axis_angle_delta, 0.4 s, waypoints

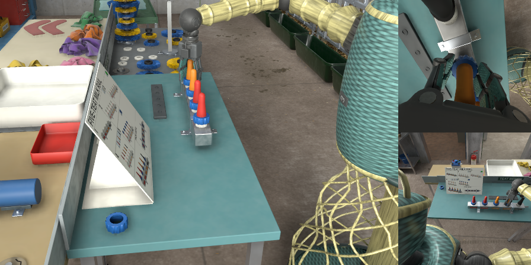R 655 -467 106, 0 0 -100, -89 45 0, 53. Base. Camera 639 1053 717, -1 -87 -50, -100 1 2

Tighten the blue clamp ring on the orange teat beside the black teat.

position: 0.0 0.0 0.0; gripper: 7.8
base: 0.0 0.0 0.0
